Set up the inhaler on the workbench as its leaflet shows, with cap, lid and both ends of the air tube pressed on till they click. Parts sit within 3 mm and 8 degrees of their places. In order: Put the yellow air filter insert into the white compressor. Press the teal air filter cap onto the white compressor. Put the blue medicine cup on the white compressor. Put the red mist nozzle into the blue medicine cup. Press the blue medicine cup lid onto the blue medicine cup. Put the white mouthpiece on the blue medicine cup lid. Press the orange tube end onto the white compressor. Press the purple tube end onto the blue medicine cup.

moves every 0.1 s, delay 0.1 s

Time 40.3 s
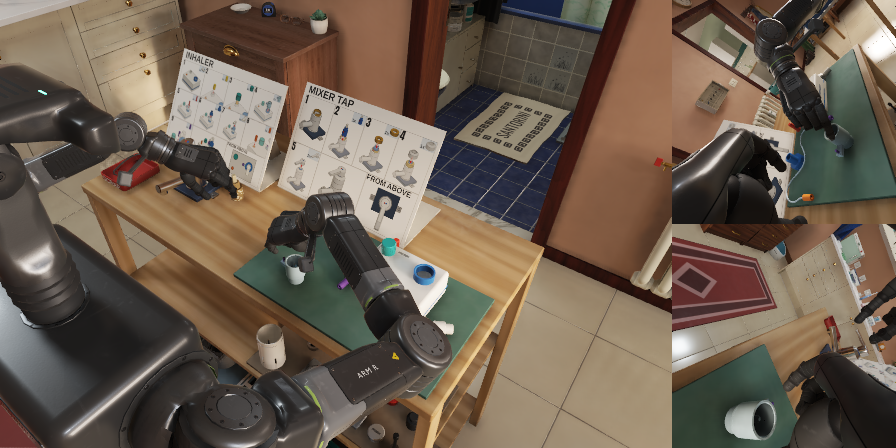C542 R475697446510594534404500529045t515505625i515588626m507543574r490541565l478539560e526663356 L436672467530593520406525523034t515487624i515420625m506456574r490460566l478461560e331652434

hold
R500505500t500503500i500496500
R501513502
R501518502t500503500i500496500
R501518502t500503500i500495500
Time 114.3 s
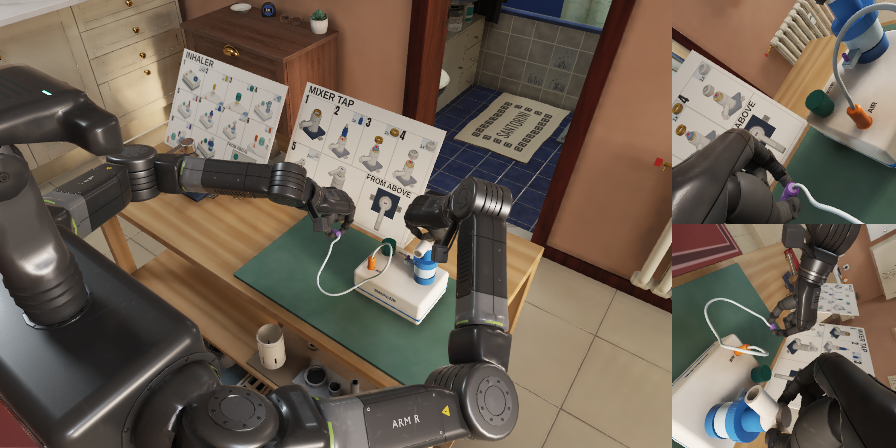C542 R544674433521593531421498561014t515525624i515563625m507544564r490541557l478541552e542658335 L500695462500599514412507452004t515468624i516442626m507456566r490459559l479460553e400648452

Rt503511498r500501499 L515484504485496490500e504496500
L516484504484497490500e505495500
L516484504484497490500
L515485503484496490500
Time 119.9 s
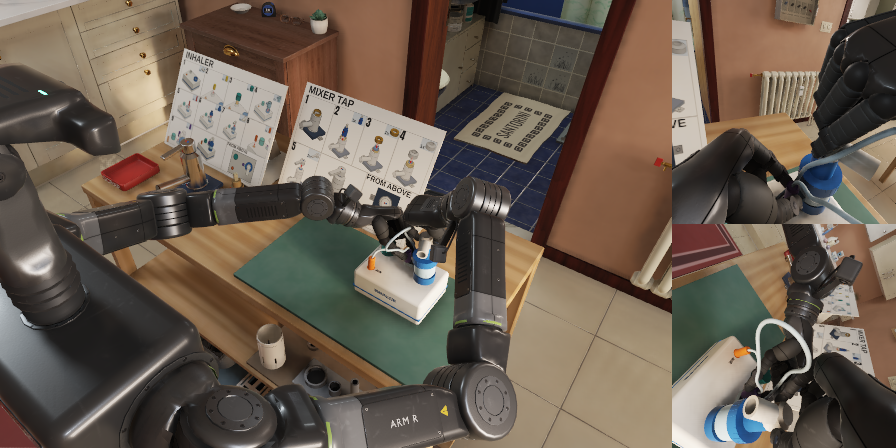C542 R543674433521593531421497561012t510528624i518564626m507544563r490543556l478542551e542658335 L536690440552569450426507433003t518467625i517443626m507455563r490457556l478459551e414665441

hold
L500505498498500503500
L501501499497500505500
L502499499497500504500
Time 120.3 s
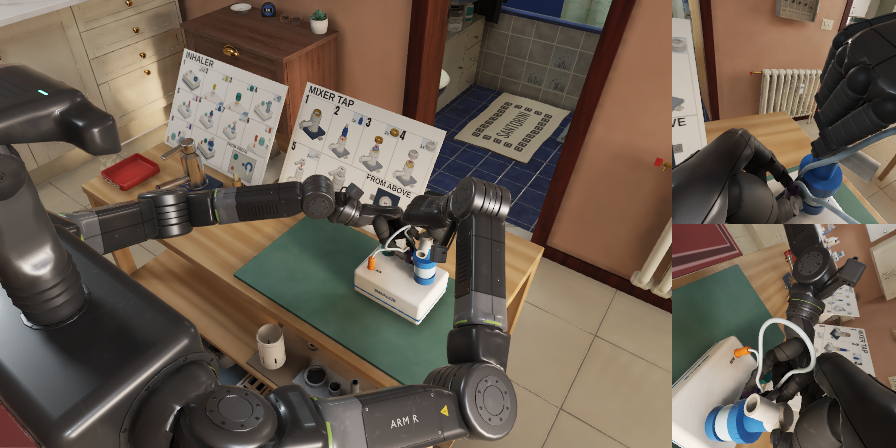C542 R543674433521593531421497561012t509527624i517564626m507544563r490543556l478542551e542658335 L536690440550569449426504433003t517467625i517443626m507455563r490457556l478459551e414665441

L501497499498500503500
hold
Lt501476491i504524490l500499499
Lt500484495i502516494m500500499r500500499
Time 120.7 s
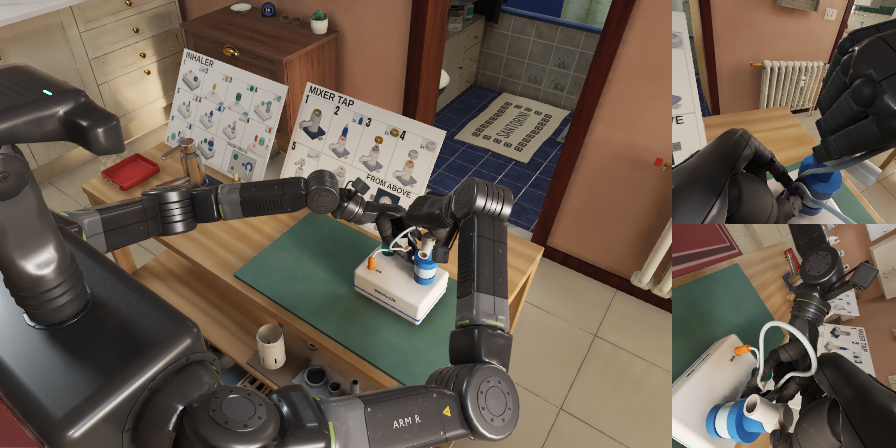C542 R544674433521593531421498561012t510527624i517563626m507544563r490543556l478542551e542657335 L536689440548570447426500433003t516467625i517443626m507455563r490457556l478459551e416663441

L499499500t500487496i502514495
hold
hold
hold
L499501500
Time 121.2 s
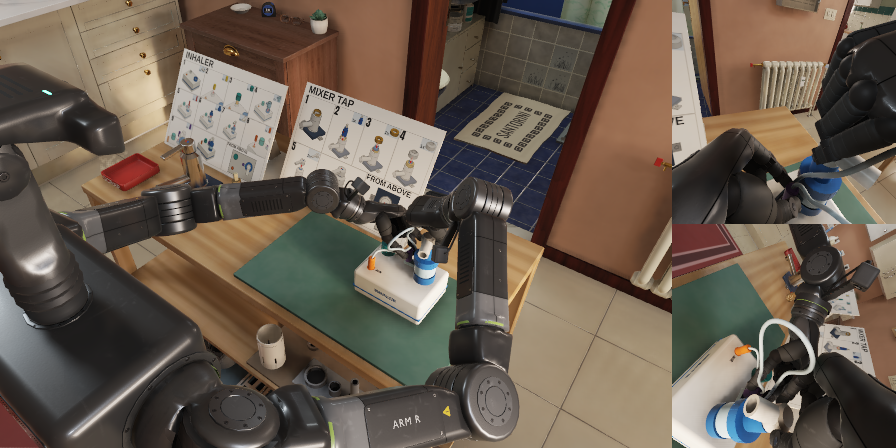C542 R544674433521593531421498561012t510526624i517563626m507544563r490543556l478542551e542658335 L536689440548570447426500433004t516467625i516443626m507455562r490457556l478458550e416663441

L499502500t500492497i501507497m500500502r500501502l501501502
Lt500503499i500494499m500501507r500502507l501503504
Rt507524493i502476491m500501499l500500499 L497500501t499510500i499486500m499501510r500502506l500502505
Rt507521494i502479492r500501499 L492492507t499511500i499485500r500501507l500502507
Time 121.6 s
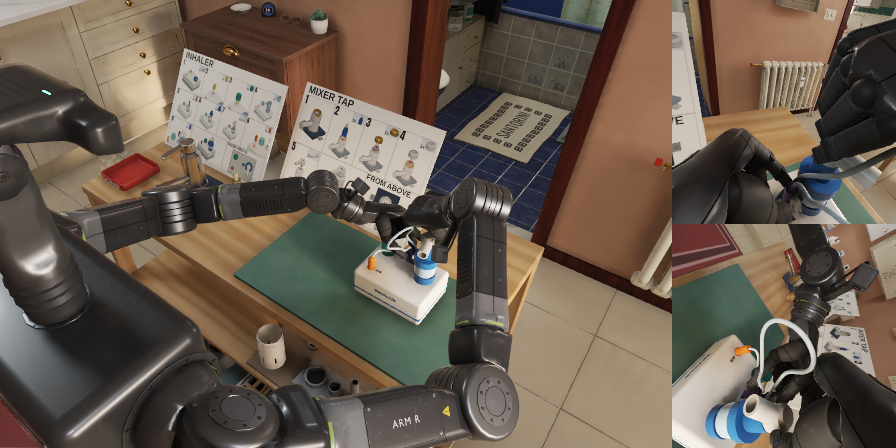C542 R544674433521593531421498561012t510527624i517563626m507545563r490543556l478542551e542658335 L536689440548570447426500433006t515469624i516440625m507456567r490459560l479460554e416663441

Rt506519495i502480493 L486482514i499487500m500500505e489487512
Rt505517496i503483495 L480474519i500494500m500500502r500500502
Rt504520495i503481494 L477471521i500499500r500500501
Rt506522494i504478492 L475468520t501500500i500502500m500500501
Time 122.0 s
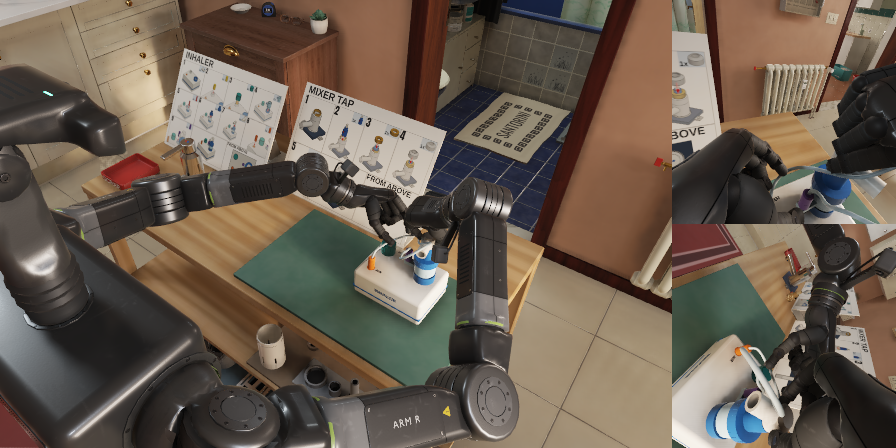C542 R544674433521593531421498561014t511526624i516563626m507545562r490543555l478542550e542658335 L530681446548570447426500433023t514479624i515425625m506456574r490459565l478461559e412659445

Rt505520495i502480493 L472467518
Rt505514497i501485496 L470465517
L471467515
L476473512
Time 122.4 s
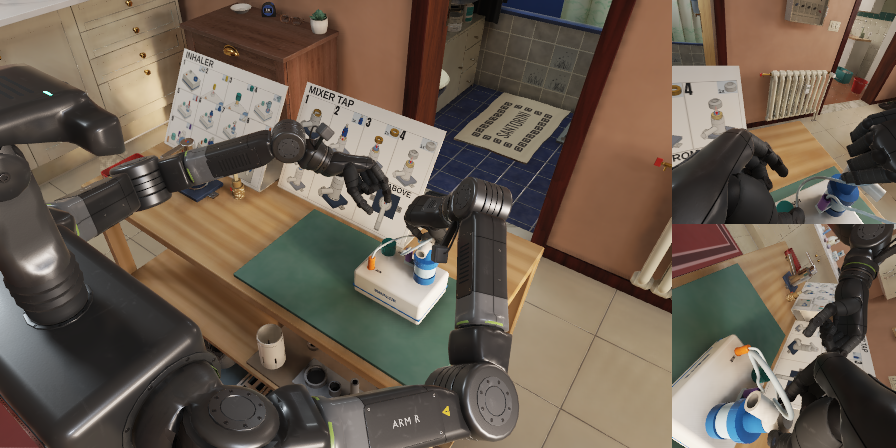C542 R544674433521593531421498561014t512525624i515563626m507545562r490543555l478542550e542658335 L519666454548570447426500433022t515479624i515427625m506456574r490460566l478461559e402653450

Rt504518496i502482494 L482481508
Rt504521495i503479493 L491490504
Rt505524493i504477491
Rt505526492i504475490
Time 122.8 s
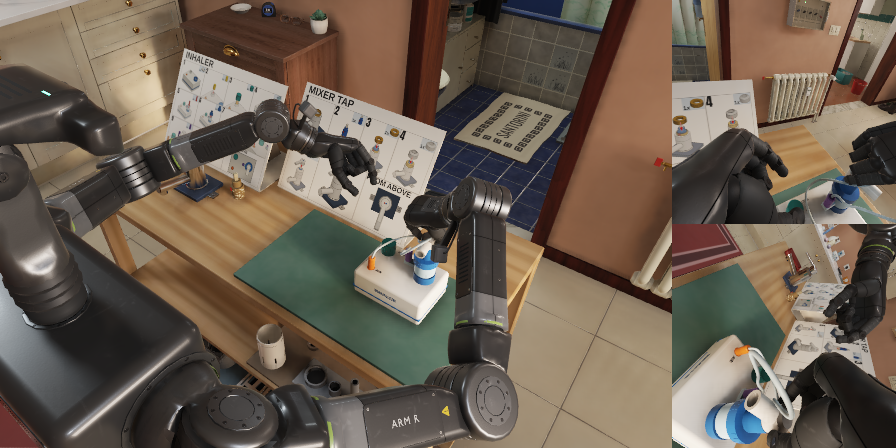C542 R544674433521593531421498561014t512525625i515562626m507545562r490543555l478542550e542658335 L513659458548570447426500433022t515479624i515427625m506456574r490460566l478461559e397650453

Rt505529491i505473489
Rt505530490i505472488
R499501499500501500500t506534488i506468485l500500501
R499500499500504500500t507540484i507463481
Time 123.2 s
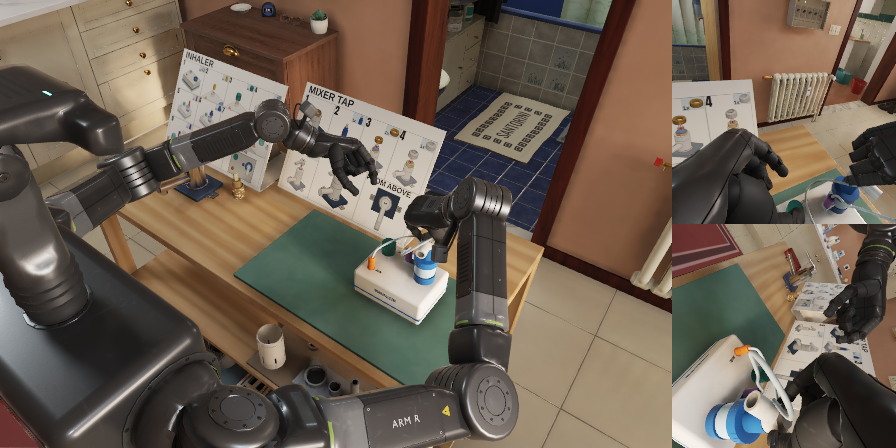C542 R544674433521593531421498561014t512525624i517562626m507545562r490543555l478542550e542658335 L513659458548570447426500433022t515479624i515427625m506456574r490460566l478461559e397650453

R499501499501508500500t508540483i506462479
R499501499501509500500t508538485i506464482
R499501499501508500500t507530490i504471487l500500499
Rt506522494i503479492m500500499
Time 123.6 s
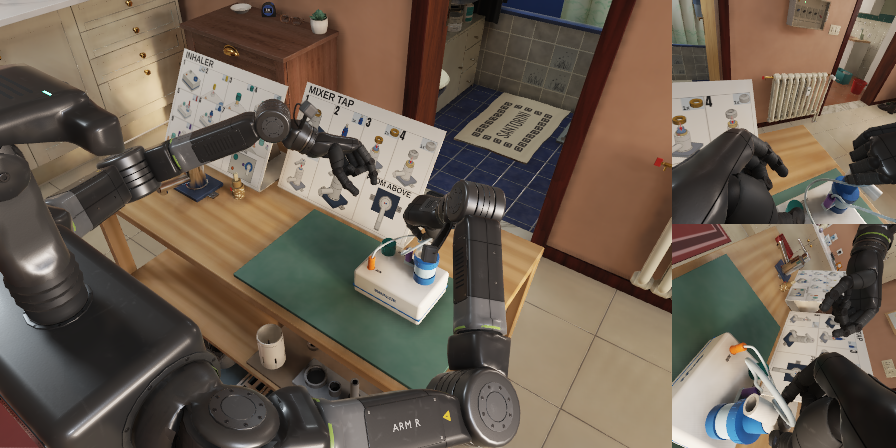C542 R544674433524593529428497569013t510526624i516562626m507545562r490543555l478542551e542659333 L513659458548570447426500433022t515479624i515427625m506456574r490460566l478461559e397650453

R500501499500502500500m499500500
Rt506526492i502475490l501500500
Rt506522494i502478492
hold
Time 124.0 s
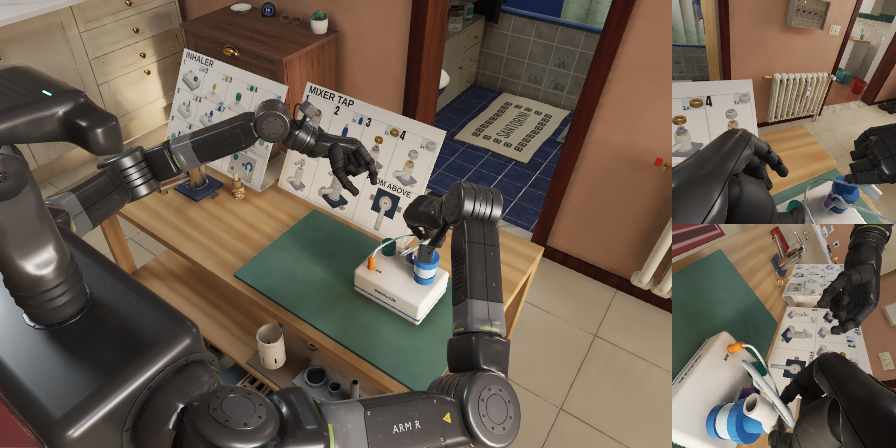C542 R544674432525593528430497572014t511525624i516562626m506545562r490543555l478542550e542659333 L513659458548570447426500433022t515479624i515427625m506456574r490460566l478461559e397650453

hold
hold
R500501499
hold
hold
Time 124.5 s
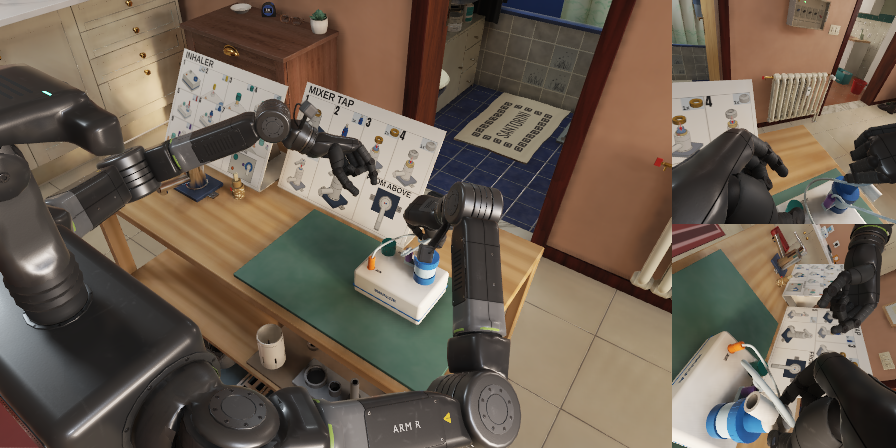C542 R544674432525593528430497572014t512525625i515562626m506545562r490543555l478542550e542659333 L513659458548570447426500433022t515479624i515427625m506456574r490460566l478461559e397650453

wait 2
Rt504520495i503481494m500499502r500499501l500499501
Rt504511498i502493497m500500504r500498504
Rt503499500i500506499m500499506r500497508l501498504
Rt503495500i500510499m500499506r500499505l501498505
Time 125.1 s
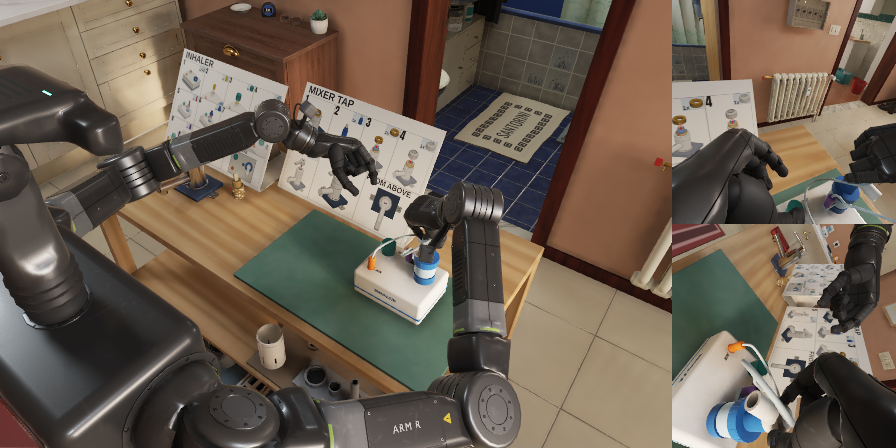C542 R544674432525593528430497572014t512525625i515563626m506545564r490542557l478541551e542659333 L513659458548570447426500433022t515479624i515427625m506456574r490460566l478461559e397650453

Rt503494500i499510500r500500503
Rt501496500m500500502r500500502l500500503
Rt500499500i500501500m500500502l500500502
Rm500500504r500500502
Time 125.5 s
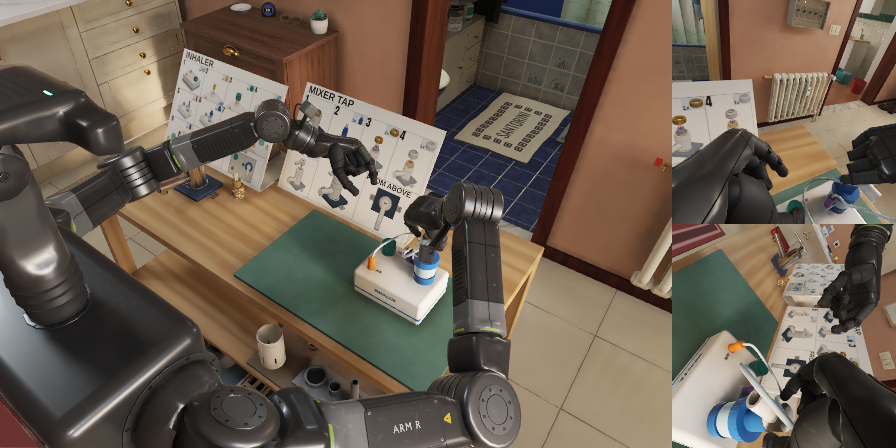C542 R544674432525593528430497572024t515520625i515574626m506544570r490541563l478539556e542659333 L513659458548570447426500433022t515479624i515427625m506456574r490460566l478461559e397650453

Rm500500502r500500502l500500502
Rm500500502
Rm500500502
Rl501500501
hold
R498493498t500496500i500504500
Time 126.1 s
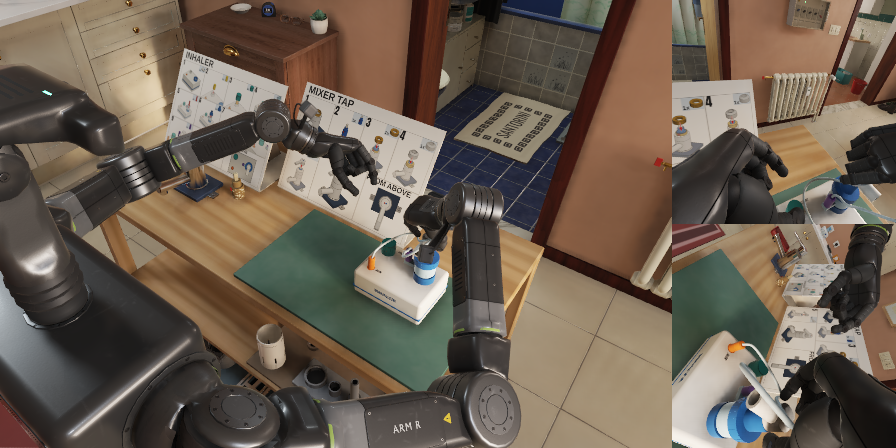C542 R544674432525593528430497572024t515520625i515574625m506543574r490541566l478539559e542659333 L513659458548570447426500433022t515479624i515427625m506456574r490460566l478461559e397650453

R496480496e505486501
R494467493
R492461489
R490458486
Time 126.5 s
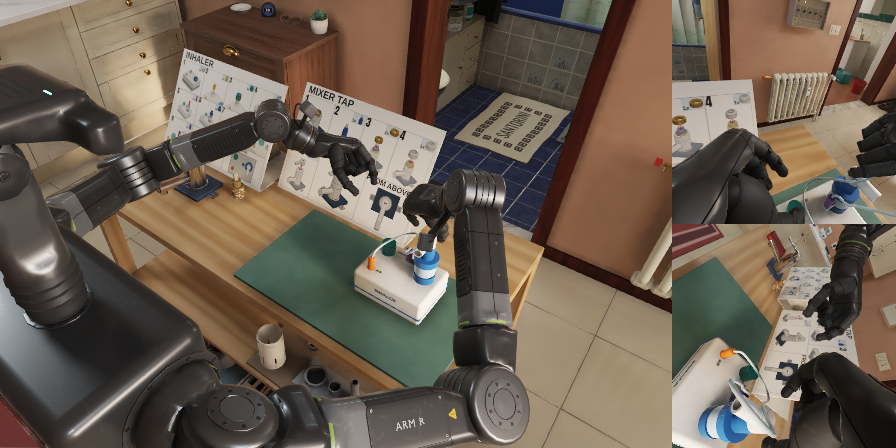C542 R543664430525593528430497572029t515516625i515578625m506543575r490541566l479539559e544655333 L513659458548570447426500433022t515479624i515427625m506456574r490460566l478461559e397650453

R489457485
R490462486
R492472489
R495482493
